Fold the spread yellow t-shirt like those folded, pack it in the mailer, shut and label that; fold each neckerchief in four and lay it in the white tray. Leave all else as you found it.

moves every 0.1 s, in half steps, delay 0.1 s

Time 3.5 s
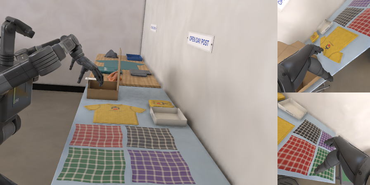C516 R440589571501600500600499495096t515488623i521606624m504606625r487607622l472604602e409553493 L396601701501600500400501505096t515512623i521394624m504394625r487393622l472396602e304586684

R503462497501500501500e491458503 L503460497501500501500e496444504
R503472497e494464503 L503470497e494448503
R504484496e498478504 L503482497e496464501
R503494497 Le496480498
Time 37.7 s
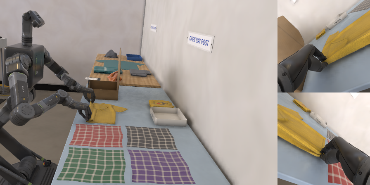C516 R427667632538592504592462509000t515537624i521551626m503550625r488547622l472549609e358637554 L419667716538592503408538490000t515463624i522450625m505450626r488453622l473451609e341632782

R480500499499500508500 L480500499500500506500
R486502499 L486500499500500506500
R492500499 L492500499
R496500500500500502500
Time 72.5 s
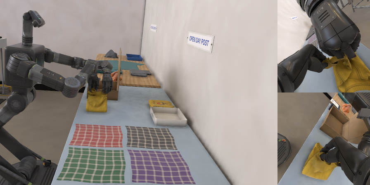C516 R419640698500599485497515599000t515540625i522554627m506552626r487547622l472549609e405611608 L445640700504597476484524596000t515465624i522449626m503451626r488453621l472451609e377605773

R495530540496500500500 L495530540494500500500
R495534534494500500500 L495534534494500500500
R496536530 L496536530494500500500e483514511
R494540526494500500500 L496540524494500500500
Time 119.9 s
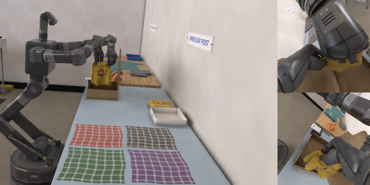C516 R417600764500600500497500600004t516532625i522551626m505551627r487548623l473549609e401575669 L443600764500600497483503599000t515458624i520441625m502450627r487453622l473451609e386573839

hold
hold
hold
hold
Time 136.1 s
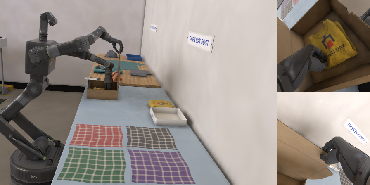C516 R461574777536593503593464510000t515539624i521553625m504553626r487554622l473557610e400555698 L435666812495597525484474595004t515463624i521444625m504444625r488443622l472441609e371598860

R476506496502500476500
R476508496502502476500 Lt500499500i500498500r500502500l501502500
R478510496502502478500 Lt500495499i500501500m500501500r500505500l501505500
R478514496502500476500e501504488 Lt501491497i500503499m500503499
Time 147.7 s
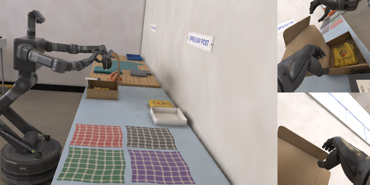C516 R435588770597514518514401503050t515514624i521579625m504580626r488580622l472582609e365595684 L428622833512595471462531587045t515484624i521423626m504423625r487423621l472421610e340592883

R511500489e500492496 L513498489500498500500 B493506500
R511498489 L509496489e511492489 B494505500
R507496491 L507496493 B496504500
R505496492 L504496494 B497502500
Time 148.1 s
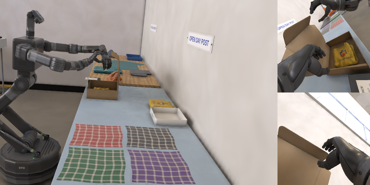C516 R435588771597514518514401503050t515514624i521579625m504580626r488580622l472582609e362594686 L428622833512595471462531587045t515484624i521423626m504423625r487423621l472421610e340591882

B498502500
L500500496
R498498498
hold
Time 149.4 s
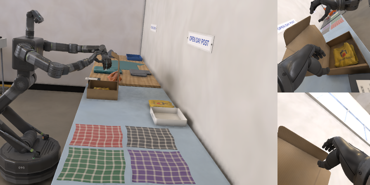C516 R435588770597514518514401503050t515514624i521579625m504580626r488580622l472582609e358606686 L428622833513595471461531587045t515484624i521423626m504423625r487423621l472421610e340591882

Re478566518
R498498500e478568522
Re476564526
Re482548521
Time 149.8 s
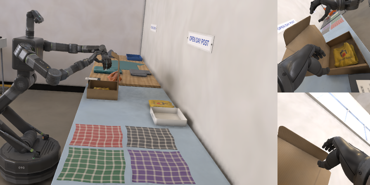C516 R435588770597514518514401503050t515514624i521579625m504580626r488580622l472582609e354619689 L428622833513595471461531587045t515484624i521423626m504423625r487423621l472421610e340591882

hold
hold
hold
hold
hold
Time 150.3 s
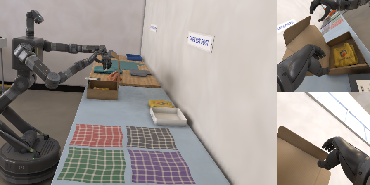C516 R435588770597514518514401503050t515514624i521579625m504580626r488580622l472582609e351625691 L428622833513595471461531587045t515484624i521423626m504423625r487423621l472421610e340591882

Le503512494
Le505526490
Le505536486
L498498498e506536482
Le506534480
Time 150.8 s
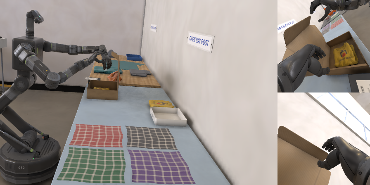C516 R435588770597514518514401503050t515514624i521579625m504580626r488580622l472582609e352625691 L428622833513595471461531587045t515484624i521423626m504423625r487423621l472421610e340595881

R496498498 Le506534478
Le508534479
Le508534475
Le508532473
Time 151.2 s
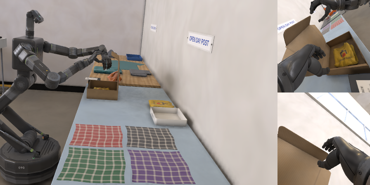C516 R435588770597514518514401503050t515514624i521579625m504580626r488580622l472582609e351625691 L428622833513595471461531587045t515484624i521423626m504423625r487423621l472421610e341602877

Le509528471
hold
hold
hold
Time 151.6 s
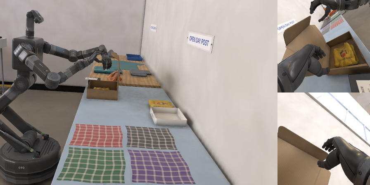C516 R435588770597514518514401503050t515514624i521579625m504580626r488580622l472582609e351625691 L428622833513595471461531587045t515484624i521423626m504423625r487423621l472421610e343607873

R499500486504498504500t500503500i500498500m500497499r500497500l500497500 L497494506496494502500
R500500472509496509500t501505500m500498499 L497492510490488505500
R502502456517496513500t500502500m500498500 L497488516483482509500
R502504450521494516500t500502500i500499500 L496486518479478510500
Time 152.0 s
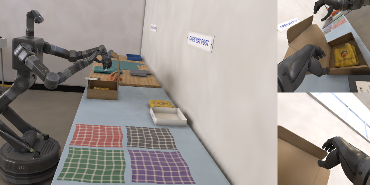C516 R435588767596517520518402499045t515517624i521578625m504577625r488578622l472580609e351625689 L428622834512594468456534583045t515484624i521423626m504423625r487423621l472421610e342608874

R505506446523492518500t500499500 L498484522477476512500
R505504446523492518500 L498486522477474512500
R504506448522494520500e483486460 L500484522477474512500
R504504450520494520500 L500488522477474512500
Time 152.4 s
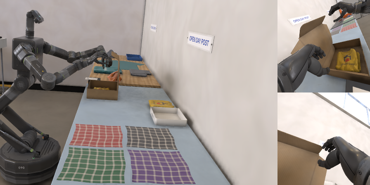C516 R437590757592525528530406485045t515517624i521577625m504577625r488577622l472579609e347625682 L428619838511589455440542568045t515484624i521423626m504423625r487423621l472421610e338611877

R506504450520494520500 L500486520475476512500
R506506454523492518500 L500488518477476512500
R506506456523492518500 L500484518477474512500
R506506458522492520500 L500486518477474512500
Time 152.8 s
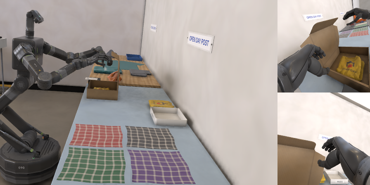C516 R438592748587533537544414474045t515517624i521577625m504577625r488577622l472579609e343622675 L428616841513581443426546549045t515484624i521423626m504423625r487423621l472421610e334615880

R506506458520494520500 L500486518477474512500
R507506460520494520500 L501486516477476512500
R507508464523494518500e488480473 L503486516477474512500
R507506466523492518500e490478475 L503488516477474512500
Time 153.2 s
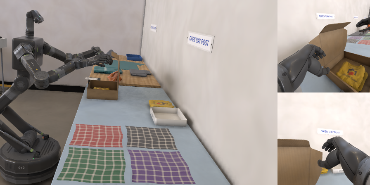C516 R440594741580539547557426465045t515517624i521577625m504577625r488577622l472579609e340620669 L429613845517572433416546528045t515484624i521423626m504423625r487423621l472421610e329618882

R507506470522492520500 L503488516477474512500
R508504473520492520500 L503486514477476510500
R508506475521494518500 L505486514477474510500
R508508475521494518500 L505488512477474512500
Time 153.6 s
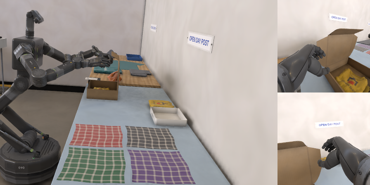C516 R441596735572541557568440458045t515517624i521577625m504577625r488577622l472579609e338616665 L430611848525563426409542505045t515484624i521423626m504423625r487423621l472421610e325621885

R508508481522492520500 L505486512477476512500
R509508483522492520500 L505486512477476512500
R513508487522492520500 L509486513477474512500
R519508488520494520500 L515484513477474512500
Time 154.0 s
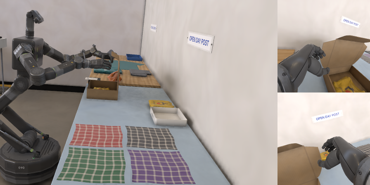C516 R443598732563541566577457453045t515517624i521577625m504577625r488577622l472579609e337612662 L432608850533553422407533482045t515484624i521423626m504423625r487423621l472421610e322623887

R527506486521494518500 L521484512475474512500
R533506489521494518500 L527482512475474512500
R539506491522492520500 L533482511477476512500
R541508493522492520500e525466510 L535482511477476512500
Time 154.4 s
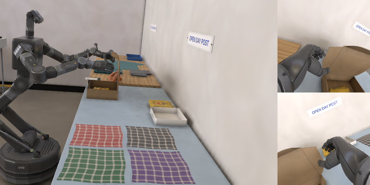C516 R449600730554538575584475452045t515517624i521577625m504577625r488577622l472579609e339609662 L437605853544542421410520461045t515484624i521423626m504423625r487423621l472421610e322623887

R543508494523492518500 L537486511477474512500
R543508496521494518500 L535490509477474512500
R540510501519494518500 L536492503481478510500
R537512511515496513500 L537500493483482509500
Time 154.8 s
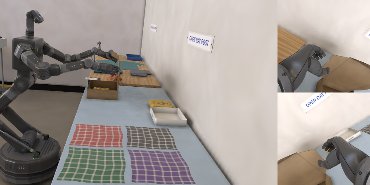C516 R458602729545533583589493454045t515517624i521577625m504577625r488577622l472579609e344602665 L445603855554534423417506444045t515484624i521423626m504423625r487423621l472421610e326621883

R535516537 L539508467
R531520561 L539516443
R522516566 L531518438500498500500
R514512551 L522514452
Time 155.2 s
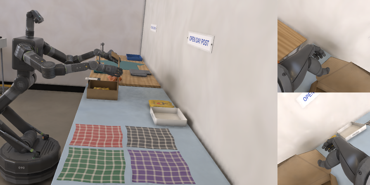C516 R465605738542531585590499456045t515517624i521577625m504577625r488577622l472579609e351602673 L454605848558531424420500440045t515484624i521423626m504423625r487423621l472421610e333622876

R506504529 L510506475
Re507496509 L501498490
hold
hold
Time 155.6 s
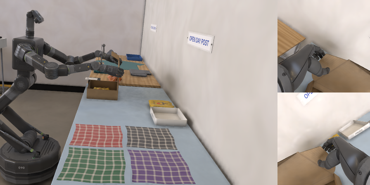C516 R466607743543531585589499455045t515517624i521577625m504577625r488577622l472579609e354604678 L456606843558531425421500439045t515484624i521423626m504423625r487423621l472421610e336622871

hold
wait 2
R496496502 L498498502
R496496504
hold
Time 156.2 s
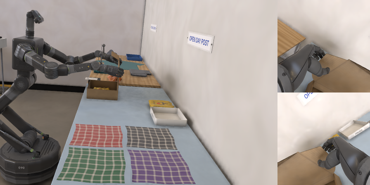C516 R466607743543531585590499455045t515517624i521577625m504577625r488577622l472579609e354603678 L456607843558531425421500439045t515484624i521423626m504423625r487423621l472421610e336622871

L496498502
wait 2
Rt500504500i500496500m500495500r500494500l500494500 Lt500494500i500506500m500505500r500505500l500504500
hold
Rt500504500i500496500m500495500r500494500l500494500 Lt500495500i500506500m500505500r500505500l500504500
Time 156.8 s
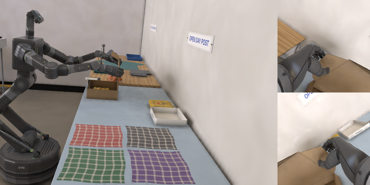C516 R466607743543531585589499455043t515518624i521576625m504576625r488576622l472578609e354604678 L456607843558531425421500439043t515482625i521425626m504425625r487424621l472422610e336622872

Rt500504500i500496500m500495500r500494500l500494500 Lt500495500i500506500m500505500r500505500l500504500
Ri500496500m500495500r500494500l500494500 Lt500496500i500506500m500505500r500504500l500504500
Rt500503500i500496500m500495500r500494500l500495500 Lt500495500i500506500m500505500r500504500l501505500
Rt500504500i500496500m500495500r500494500l500495500 Lt500495500i500506500m500505500r500504500l501505500
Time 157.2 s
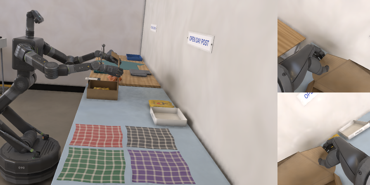C516 R466607743543531585589499455032t515523624i521570625m504568625r488567622l473569609e354604678 L456607843558531425421500439028t515476625i521433626m504432625r487431621l472428610e336622872

Rt500504500i500496500m500495500r500494500l500495500 Lt500495500i500506500m500505500r500504500l500505500
Rt500504500i500496500m500495500r500494500l500495500 Lt500495500i500506500m500505500r500504500l500505500
Rt500504500i500496500m500495500r500494500l500495500 Lt500495500i500507500m500505500r500504500l500505500
Rt500504500i500496500m500495500r500494499l500495500 Lt500495500i500507500m500505500r500504500l500506500
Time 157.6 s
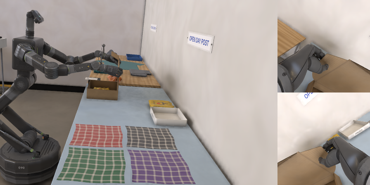C516 R466607743543531585589499455022t515527624i521565625m504562625r488560622l473563609e354604678 L456607843558531425421500439015t515470625i521441626m504438625r487436621l472434610e336622872

Rt500504500i500496500m500495500r500499499l500495500 Lt500495500i500507500m500505500r500505500l500506500
Rt500504500i500496500m500495500l500495500 Lt500494500m500505500r500505500l500506500
Rt499500500i500496500m500495500l500495500 Lt500499499i500502499m500505500r500505500l500506500
Rt500499500i500495500m500495500 Lt500496499i500504499m500501500r500501500l500507500
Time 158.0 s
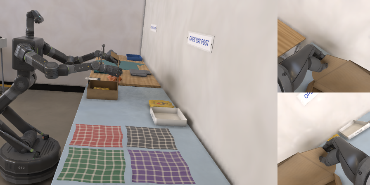C516 R466607743543531585590499455012t515531624i521560625m504556626r488558622l473557609e354604678 L456607844558531425421500439006t515466625i521447626m504444626r487441622l472442610e336622872

Ri500495500 Lt501490497i499506498m500500499r501501499l500508500
Ri500495500 Lt501484495i499508497m500501498r501502499
Ri500495500 Lt502481494i499510496m500503498
Rt500505499i500499499m500498499l500496500 L498498500500500500500i499508497
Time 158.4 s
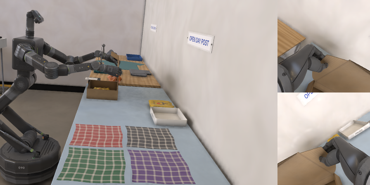C516 R466607743543531585589499455008t515530624i521554625m504552626r488558621l473553609e354604678 L456607843558531425421500439003t515465625i521449626m504446625r488442621l472450610e336622872

Rt501510497i500498498m500497498
Rt501511497i500498498m500496498r500499500 Lt502484494
Rt501510497m501496498
Rt501510497i500498499m501495497
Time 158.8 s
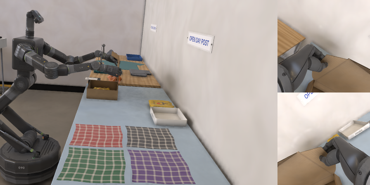C516 R466607743543531585590499455002t515534623i521551624m503551626r488557621l472551610e354604678 L456607843558531424420500439001t515464625i521449626m504446624r488442621l472451610e336622872

Rt501511497i500497499r500498499
hold
R498498500502500502500t501512497m500494498l501497499
Ri499497499r500499500
Rm500493497
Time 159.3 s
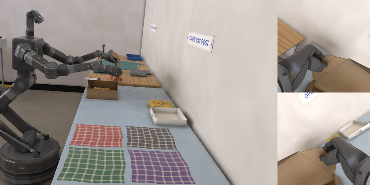C516 R466607743542531585590499456001t515535624i521550623m504551626r487557621l472551610e354603678 L456607843558531424421500439001t515464624i521449626m504447624r488443621l472451610e336622872

hold
Rr500498499
hold
R496498502
R488500503500506500500 L490498499500494500500e494506503
R480500502500512500500 L480498496500488500500e486516503
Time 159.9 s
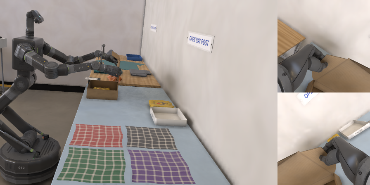C516 R466607743542531585590500456001t515535624i520550623m503551626r487556621l472550609e354603677 L456607843558531425421500439001t515464624i521449626m504447624r488443621l472451610e336622872

R474500504502516500500 L474498494500484498500e484526499
R473498506502516500500 L475498492498482498500e485530491
R475500508502516500500 L477498490498482498500
R477498508502516498500 L477498488498484498500
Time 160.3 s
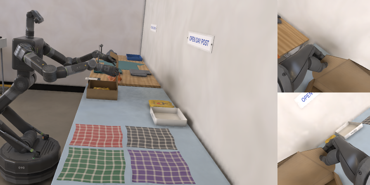C516 R462607743551531580585499447000t515535624i520550623m503551626r487557621l472549609e352609677 L452607843566531431428500431001t514464624i520450625m504446624r488442622l472451610e333626872

R475500512504516498500i500497499m502492496l500501500 L479498486498484498500
R475498514502516500500 L479498482498484498500t502486495i500507497m501504498r500503499
R474498518502516500500 L480498478498484500500
R476498520502516500500 L480496478500484500500
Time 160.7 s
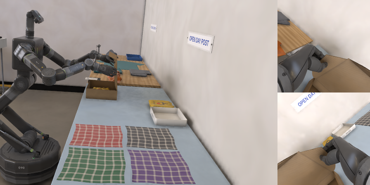C516 R458607744560530574578499437000t515536624i520550624m505552626r487558622l473549609e350615678 L448607841573529439436500423000t514462624i521450625m504446625r488442622l472451610e330632868

R478498524502516498500e502520520 L480498476500484498500
R480498524502514498500 L484496477498486498500t503489497i499508497m500505498r500504498
R484498521t501509497i500495498m500491495 L490498479498492498500
R491498517502502500500
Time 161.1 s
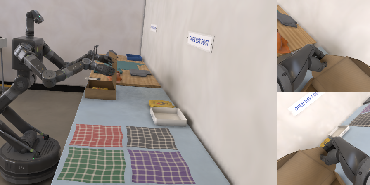C516 R454607745568529567570499429000t515538623i521551624m505552627r487557621l473549609e349619680 L445607839580529447445500417000t515460623i522448626m505445625r487442621l472452609e329637863

Li499511496m500506497l500498500
R497498514 L499496490
hold
hold
R497498516502500500500i499493497m501490495 L499496486500498500500
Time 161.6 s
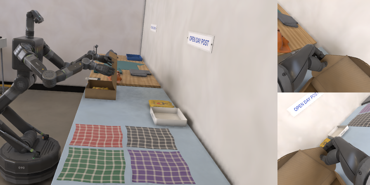C516 R454607745569529566569499428000t515538623i521551624m504552626r487557621l473548608e349620681 L445607839580529448446500416000t515460624i522448626m504445625r487443621l472453608e329638861

R494498520502504500500 L497496484498496500500
R492498525502506498500 L496496478498494500500
R489498529502508498500 L496498476500492498500
R489498531502510498500 L496498472500490498500
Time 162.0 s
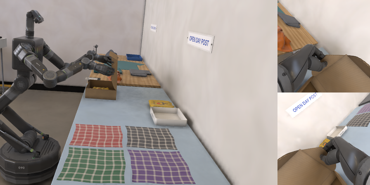C516 R454607747572528563566500425000t515538623i520551624m505552626r487557621l473548608e350621683 L445607838583529452450500414000t515460623i522447626m504445625r487443621l472454608e330639859

R489496531502512498500 L495496469500490498500t502492497i498511496m500507497r500501500
R491496529502512498500 L494494471500490498500t501492497r500499501e508502475
R492496527500510498500 L494496475500488498500m500503499r500499501e507498485
R489498529500510498500t501507498i500492497m500489495l500503502 L496496476498490498500t501489496e509496487
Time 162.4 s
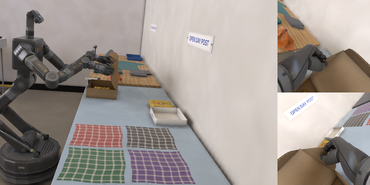C516 R453607750578527556559500419000t515538623i520551624m505552626r487557621l473547608e351624689 L444607834587528460458500409000t516462624i522447626m504448624r487444621l472451609e331640853

R489498531500510498500m500489494 L496496472498490498500r500501500e509496485
R491498531502510498500l499504502 L497496470498490498500e511494485
R493496530502508498500m499490495 L497496470500492498500e511492485
R493496530500508498500i499490496m499489495 L499496470500494498500t500490497m501504498r500501500e511492487
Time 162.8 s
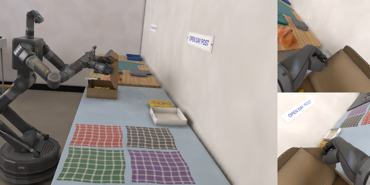C516 R451607753583527549551500414000t516539623i521552625m505553626r487556621l473545608e353625694 L443607832591526468467500406001t516462624i522445627m504446625r487445621l472451609e332640851

R491496531500508498500 L499496470500494498500e513490489
R493496532500506498500t501505498m501490495 L499496470500494500500e515488489
R495496530500506498500i498489495m502488493l500506502 L499496470500496500500e515488489
R496496522t500509497i499492496m501493496l501500500 L500496476500498500500e512488495
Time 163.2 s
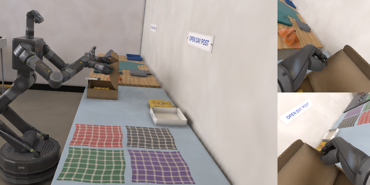C516 R451607757586526544545500411000t516536624i522551625m504550626r487555621l471550610e354626700 L443607828593526475474500403001t517461624i522444627m505446625r487445621l472451609e334638849

R496496520500502500500 L500496480500500500500t498491497i498514495m500505497r500501500e510488499
Ri499492497m499492496 Le508490501
L499496488500502500500
L499498488
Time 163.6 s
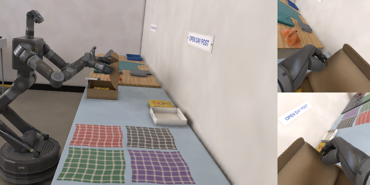C516 R451607758588526540542500409001t516535624i521552625m503551626r487555621l472549609e355626704 L444607827594526478477500403002t517462624i522444627m504446625r487446621l472451609e336636849

hold
hold
R497498512500496500500
R493500511 L495498488
R487502511 L491500487e499498514
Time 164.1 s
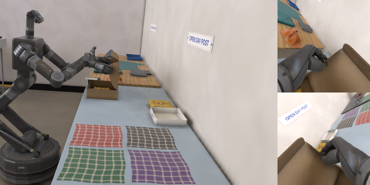C516 R451607758588526540542500409001t516535624i520552625m503551626r487555621l472549609e355626704 L444607827594526478477500403002t517462624i522444627m504446625r487446621l472451609e336636848

R479504508500496498500 L483504489500506498500e494502520
R473508510 L475506488e487510517
R467512509502496498500t499509497i500491496m502492496 L467510487e479518510
R461514509 L463514487500504498500e477520508
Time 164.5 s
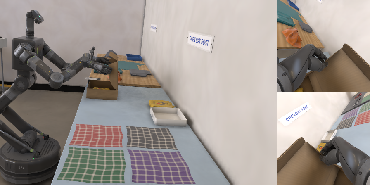C516 R448608758588525540541499409001t515535624i520552625m503551626r487555621l472549609e354628703 L441608826594525478477500403002t516462624i522444627m504446624r487446621l472451609e335637851

R459518509502496498500 L463518487
R461520509 L463520487498504498500
R463524509500494498500 L465524489498506498500
R463526509500494498500e481516482 L465526489
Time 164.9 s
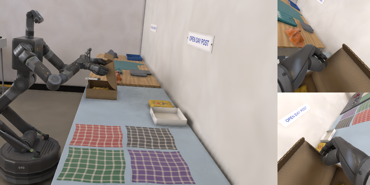C516 R440611757589522540541500409002t514535624i521552625m504552626r487555621l472549609e350632700 L433611826595523478477500403002t515462624i522444627m504446624r487446621l472451609e330642852

R465528507t502509498 L467528489500504500500
R465530507502496500500 L469530487500504500500
R467532507502496500500 L469532487500504500500
R467534507t503510497i499490495 L471534487500504500500t502490497i498515494m500504498r500501500e471518512
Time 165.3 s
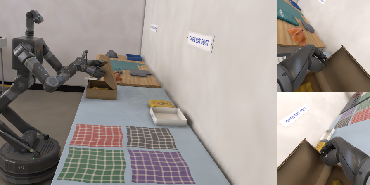C516 R434616757589520541542500409002t513535624i521552625m504551626r487555621l472549609e346635697 L427616825595520477477500403002t514462624i522444627m504446624r487446621l472451609e323646854

R471532508500496500500 L473534488500504500500e471514512
R475530506500496500500 L477532490498504500500e473514510
R479526506 L481528490t503490497i497516494m500503499r500501500
R483522507500496500500t504510497i498489496 L487524491
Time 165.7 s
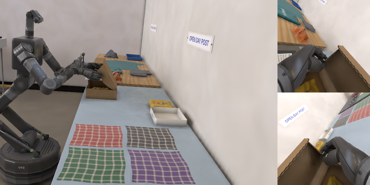C516 R428621756589518541542500409002t513535624i522552624m504551626r487555621l472549609e342639695 L421621825596518477477500403002t513462624i523444627m504447624r487447621l472451609e317650856

R489514507 L491516489
R493508507 L497510492502504502500t504489497r500501500
hold
L501504492
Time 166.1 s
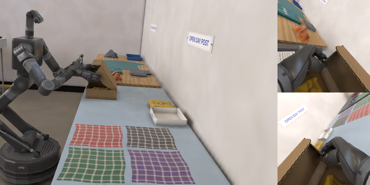C516 R426624756590517541542499409002t514535624i521552625m504551626r487555621l472549609e340641694 L419624824596518477477500403002t514462624i523444627m504447624r487448621l472451609e315651856

Rt504510497m500494497
R497504508 L501506492
R493510507 L497512492500504502500
R487518507502496502500 L491520491
R483526507502496500500 L487528491500504500500
